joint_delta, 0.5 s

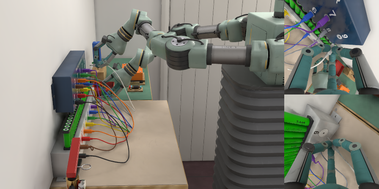R joints 77 44 -94 92 53 -58 -100, 686 -250 65, 71 6 -70, -70 -6 -72, 5, tips 0 -8 144, 12 5 145, -11 5 145. L joints 86 -11 -69 58 68 -99 -92, 699 -133 250, 68 -7 -73, 72 -8 69, 6, tips 0 9 143, 12 -5 144, -11 -4 144. Torso joints 424. Base. Camera 549 1194 635, -2 -93 -37, -100 2 0

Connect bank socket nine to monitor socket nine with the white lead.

R498497500495496503500495t500500500i484498492m515498492 L498499498495494510496494t500500500i486502493m514502493 B500500500
